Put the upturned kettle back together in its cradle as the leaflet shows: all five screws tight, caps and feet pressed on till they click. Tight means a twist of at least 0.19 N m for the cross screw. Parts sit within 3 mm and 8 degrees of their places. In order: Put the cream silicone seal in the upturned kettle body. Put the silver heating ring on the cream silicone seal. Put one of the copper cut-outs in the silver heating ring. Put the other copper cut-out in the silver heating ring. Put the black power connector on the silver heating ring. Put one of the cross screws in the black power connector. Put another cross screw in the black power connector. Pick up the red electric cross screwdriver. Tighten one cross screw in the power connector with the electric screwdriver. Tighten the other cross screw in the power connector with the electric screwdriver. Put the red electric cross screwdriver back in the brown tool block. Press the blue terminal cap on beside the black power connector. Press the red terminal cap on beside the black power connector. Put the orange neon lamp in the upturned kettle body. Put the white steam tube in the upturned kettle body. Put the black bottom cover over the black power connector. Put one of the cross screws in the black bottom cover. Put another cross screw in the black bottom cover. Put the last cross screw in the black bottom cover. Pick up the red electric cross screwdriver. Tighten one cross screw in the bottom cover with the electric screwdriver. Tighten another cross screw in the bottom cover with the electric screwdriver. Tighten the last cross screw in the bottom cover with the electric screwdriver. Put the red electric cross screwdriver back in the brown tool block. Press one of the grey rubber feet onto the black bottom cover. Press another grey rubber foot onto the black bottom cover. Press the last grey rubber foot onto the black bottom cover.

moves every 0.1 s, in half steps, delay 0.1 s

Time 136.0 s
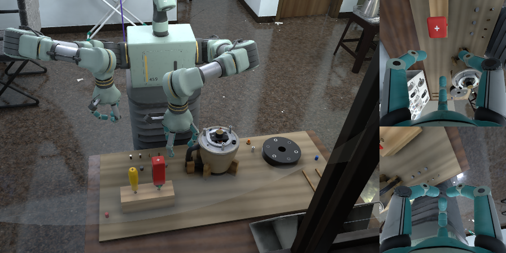C541 R432691484500600500434500575016t500484632i514508632m486508633e364626501 L493688449498600501436498577075t500546647i540477647m460477647e547630496

Lt500529501i527485501m473484501
Lt500526499i526485498m475485498
Lt500521497m484491497
hold
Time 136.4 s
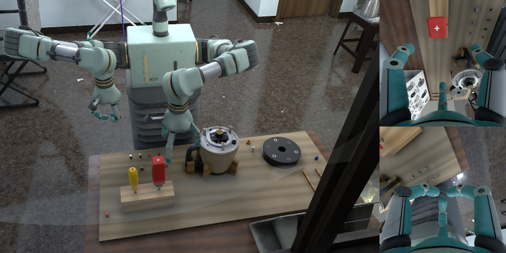C541 R432691484500600500434500575016t500484632i514508632m486508633e364626501 L493688449498600501436498577142t500578648i569460648m432460647e547630496

hold
Lt500500499
R502502499t500494501i506503501m495503500 L508498505t500492500i495503500m505503500
R500512486t500488501i510506500m490506500 L524500511500498500500t500487500i490506500m510506500
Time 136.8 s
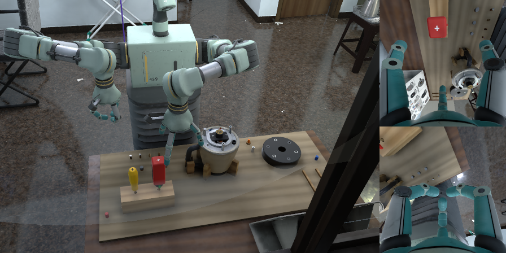C541 R432691484500600500434500575017t500483632i514508632m486508633e364626501 L493688449498600501436498577142t500582647i571459647m430459647e547630496

R500528467i509505500 L549502518500496500500t500488500i491505499m510506500
R501548442500498500500t500494500e515522472 L582512529500492500500t500491500i492505499m509505499
R502564421 L610522539500490500500t500494500i491505500m509505500
R501578407498496501500 L629532546500488500500t500496500i490506500m509505500
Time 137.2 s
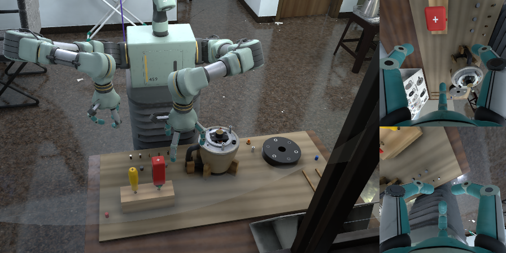C541 R432696479500600501433500575039t500472633i523514633m476514633e366629498 L501689452498600501434498575117t500567647i559466647m443467647e557631499

R500586398498496501500 L638536550500488500500t500495500i490506500m510506500
R498590395498496501500 L641540551500488500500t500494500i490505500m510506500
R496592393498496501500 L641540551502488499500t500492500i490506500m510506500
R496592393497496499500 L641542551502488499500t500492499i490506499m510506498
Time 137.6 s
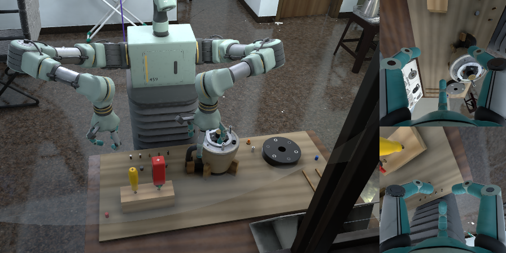C541 R432710463500600501432499573040t500472633i524514633m476514633e371637490 L522695459498600500429498571094t500560647i546473647m454474647e577634508

R496594393497496499500 L639544552502488499500t500492500i490506495m510506494
R498594395 L638544550500488500500t500492500i490506491m510506490
R496594396498496501500 L638546550500488500500t500492500i489506487m511506488
R498594400 L638546550499488498500t500488495i490506491m509505492
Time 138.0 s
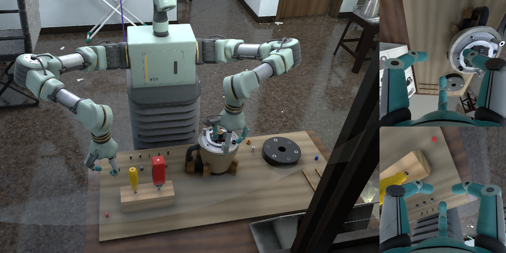C541 R432725446500600501431499572040t500472633i524514633m476514633e377646482 L543702467498600501425498566066t500549647i533481640m468482639e593640521

R498590404497496499500 L638546550501490497500t500488491i497502495m503502496
R499582416 L638546550501488497500t500489489i497502499m503502499
R497570431497498499500 L638546550502490499500t500489490
R498556452 L637548548502488499500t500492498i493504497m506504497
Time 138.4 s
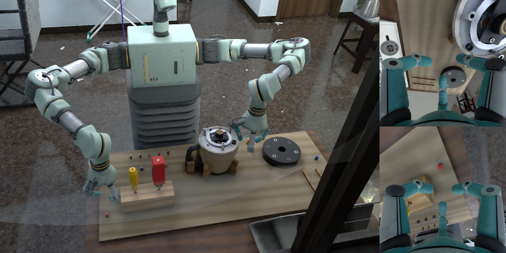C541 R432740430500600501429500571040t500472633i524514633m476514633e385656476 L567711475498600500421498561044t500532635i525486633m475486633e605646535

R498540471 L637548548500488500500t500505505i499500500m501500500
R499522484 L635550549499488498500t500503501
L635550549499488498500t500499496
L635552549501488497500t500495495
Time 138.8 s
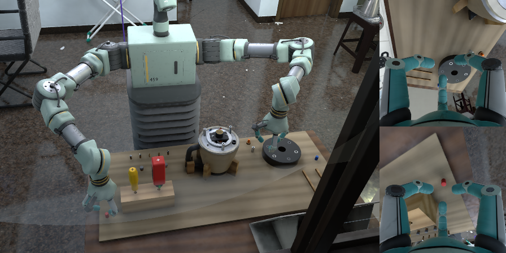C541 R432746425500600500429500570040t500472633i524514633m476514633e388660474 L589719483498600500417498556042t500532635i524486633m476486633e613653550

L635552549501488497500t500498498i497502499m503502499
L635552549501488497500t500492496i487508492m512508492
L635554549499490498500t500498500i501500500m499500500
L633554549499488498500
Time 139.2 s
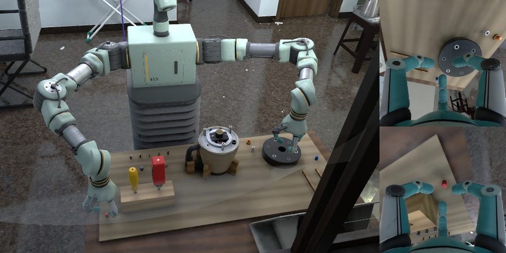C541 R432746425500600500429500570040t500472633i524514633m476514633e388660474 L607726490499600500414499551028t500526631i517490629m483490629e617659561

L633556549499488498500
L630558548501488497500
L623558545501490497500
L609558542501492497500
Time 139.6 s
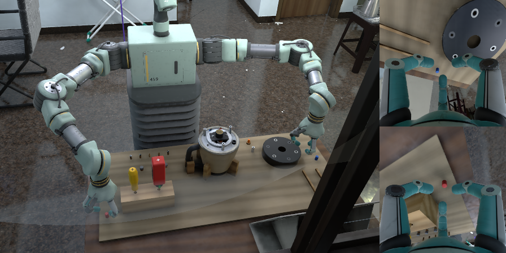C541 R432746425500600500429500570040t500472633i524514633m476514633e388660474 L630737498499600500411499545039t500528633i524486633m476487633e618664566

L591552532499492498500
L565544525
L541534517499496498500
L520520509
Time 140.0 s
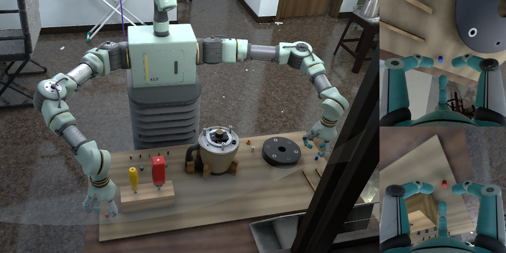C541 R432746425500600500429500570040t500472633i524514633m476514633e388660474 L642744502499600500409499542039t500528633i524486633m476486633e618667566

hold
hold
hold
hold
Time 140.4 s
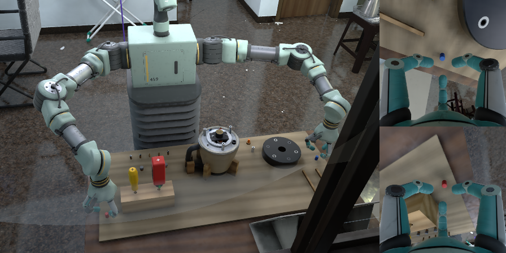C541 R432746425500600500429500570040t500472633i524514633m476514633e388660474 L644747503500600500409500542039t500528633i524486633m476486633e618667566

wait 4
R497498502 L496496500
L494494502
R494498502
hold
R497498502 L497496502
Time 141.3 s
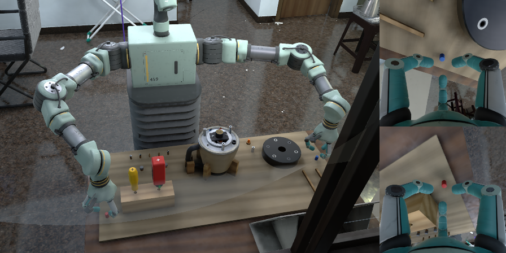C541 R432746425500600500429500570040t500472633i524514633m476514633e388660474 L643746503500600500409500542039t500528633i524486633m476486633e618667566

hold
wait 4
L497516499t500495500i496502500m504502500
L496534500
L496546500i495502500m504502500
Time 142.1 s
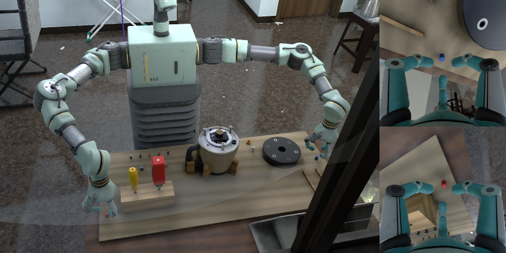C541 R432746425500600500429500570040t500472633i524514633m476514633e388660474 L643747503500600500409499541035t500525633i523487633m478487633e618668565

L497542499t500497500i496502500m504502500
L497528499t500497500i496503500m504502500
Lt500497500i496503500m504502500
Lt500496500i496503500m504503500
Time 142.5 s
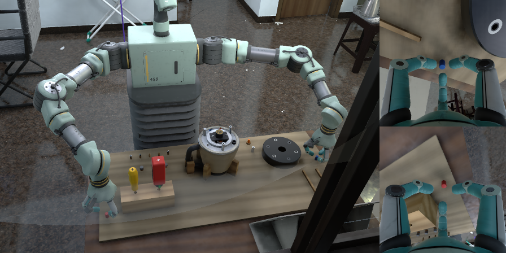C541 R432746425500600500429500570040t500472633i524514633m476514633e388660474 L643754502499600500409499542025t500521633i518490633m482490633e618669563

R497498502 Lt500496500i495502500m504503500
Lt500496500i495502500m504503500
Lt500496500i495502500m505502500
Lt500495500i495503500m505502500
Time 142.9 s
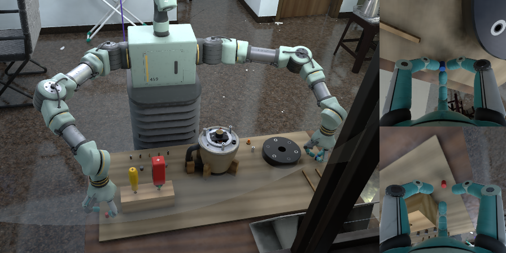C541 R432746425500600500429500570040t500472633i524514633m476514633e388660474 L643755502500600500409499541014t500516633i512493633m487493633e618669563

Lt500495500i495503500m505502500
Lt500495499i500500499m500500499
Lt500498498i496502497m504502497
Lt500495495i491505492m510505492
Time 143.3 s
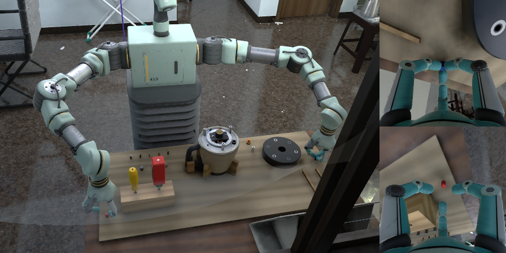C541 R432746425500600500429500570040t500472633i524514633m476514633e388660474 L643755502500600500409500542009t500512633i511493633m489493633e618669563

Lt500492493i486508489m514508489
Li486508489m514508489
hold
L497494502
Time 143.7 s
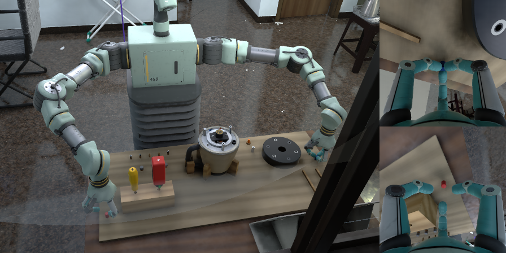C541 R432746425500600500429500570040t500472633i524514633m476514633e388660474 L643755502500600500409499541007t500512632i510495632m490494632e618669563

L498482501
L494464502
L471444502
L441430504
